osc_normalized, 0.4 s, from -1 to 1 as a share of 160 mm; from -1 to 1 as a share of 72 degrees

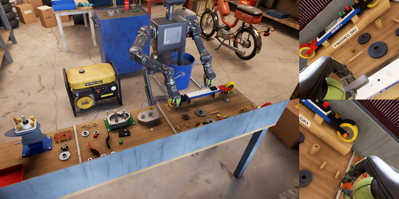R 660 -250 157, 0 1 -100, 100 -1 0, 8, tips 15 35 124, 24 56 125, 7 60 126, -10 43 56, -22 42 51. L 531 95 140, 0 -1 -100, -100 0 0, 11, tips 15 -34 124, 24 -60 125, 6 -60 125, -10 -43 56, -22 -42 51. Base. Camera 1603 -833 1089, -71 30 -64, 37 93 1

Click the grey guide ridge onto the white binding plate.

[0.011, 0.013, -0.004, -0.002, 0.002, 0.000, 1.00, 0.005, -0.005, 0.006, 0.000, 0.000, 0.000, 0.000, 0.000, 0.000, 0.000, 0.000, 0.000, 0.000, 0.000, 0.000, 0.010, 0.013, -0.007, -0.002, 0.002, 0.000, 1.00, 0.000, 0.000, 0.000, 0.000, 0.000, 0.000, 0.000, 0.000, 0.000, 0.000, 0.000, 0.000, 0.000, 0.000, 0.000, 0.008, 0.012, 0.000]
